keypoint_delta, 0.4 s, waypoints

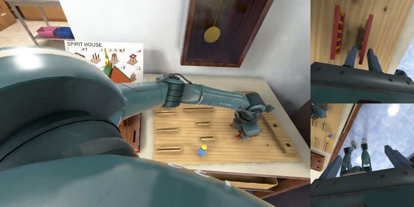R 375 175 29, 0 100 0, 66 0 -75, 110. L 385 577 332, 27 96 1, 3 0 -100, 28. Base. Head 49 49. Camera 630, 0 75 66, 100 0 0

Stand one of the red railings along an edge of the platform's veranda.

L503512500499499529501499473
